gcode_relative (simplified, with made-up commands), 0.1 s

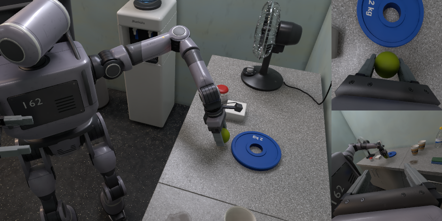R 314 -74 281, 20 97 -15, 97 -22 -12, 94. L 399 570 41, 25 22 -94, 70 -72 2, 60. Camera 989 41 888, -66 32 -68, 44 90 0

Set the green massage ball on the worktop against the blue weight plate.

T2 G91 G1 X-0.2 Y2.9 Z-4.3 A0.0 B0.0 C0.0 S54.0
